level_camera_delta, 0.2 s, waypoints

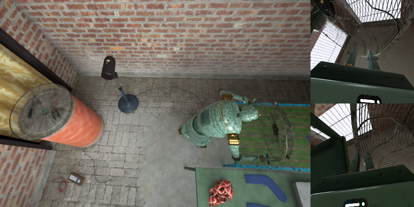R 1285 1681 40, 74 -67 -9, -3 -18 98, 16. L 1189 1510 602, 50 -53 -68, 25 -67 70, 30. Base. Camera 2359, -4 91 40, 100 4 0

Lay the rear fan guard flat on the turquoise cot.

R501500501501501501484 L510530540486504512500 B500500500
